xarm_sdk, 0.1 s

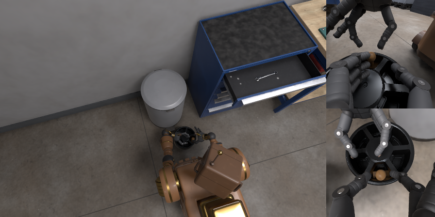R 398 -139 191, 28 48 -83, 87 -49 0, 39, tips 0 -30 145, 23 103 129, 0 27 146, -23 103 129. L 402 -64 175, -44 -82 -37, -88 47 1, 45, tips 0 32 145, 23 -30 147, 0 -30 147, -23 -30 147. Camera 101 205 1975, 36 -7 -93, -27 -96 -3
right.set_servo_cartesian([397.8, -138.5, 190.6, 179.8, -33.7, 60.5])
right.set_gripper_position(263)
right.move_thumb(0.0, -29.6, 144.9)
right.move_index(23.0, 103.0, 128.6)
right.move_middle(0.0, 27.2, 146.2)
right.move_ring(-23.0, 103.1, 128.5)
left.set_servo_cartesian([401.9, -63.7, 174.6, 179.0, -68.2, -117.4])
left.set_gripper_position(301)
left.move_thumb(0.0, 31.9, 144.8)
left.move_index(23.0, -30.4, 146.5)
left.move_middle(0.0, -30.4, 146.5)
left.move_ring(-23.0, -30.4, 146.5)

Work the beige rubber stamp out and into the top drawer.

right.set_servo_cartesian([397.7, -138.6, 190.6, 179.8, -33.7, 60.5])
right.set_gripper_position(266)
right.move_thumb(0.0, -29.4, 145.0)
right.move_index(23.0, 103.5, 128.2)
right.move_middle(0.0, 27.2, 146.5)
right.move_ring(-23.0, 102.8, 128.4)
left.set_servo_cartesian([402.7, -65.7, 169.4, 179.1, -68.1, -117.4])
left.set_gripper_position(307)
left.move_thumb(0.0, 32.6, 144.9)
left.move_index(23.0, -30.8, 146.6)
left.move_middle(0.0, -30.8, 146.6)
left.move_ring(-23.0, -30.8, 146.6)
